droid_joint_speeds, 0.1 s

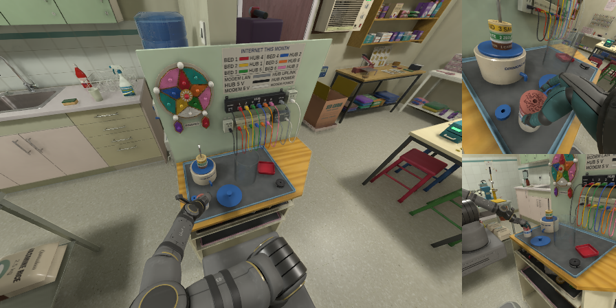R joints -102 66 -63 126 29 15 112, 437 147 75, 50 20 -84, 37 -93 0, 35, tips 13 7 105, 13 71 105, 6 38 52. Torso joints 569. Base. Head -18 44. Camera 17 134 765, 68 -22 -69, -31 -95 0

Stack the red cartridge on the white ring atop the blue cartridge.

[0.00, 0.00, 0.00, 0.00, 0.00, 0.00, 0.00, 0.49, 0.000, -0.034, 0.000, 0.000, 0.035, 0.000, 0.000, 0.000, 0.021, 0.000, 0.000, 0.000, 0.00, 0.00, 0.00]
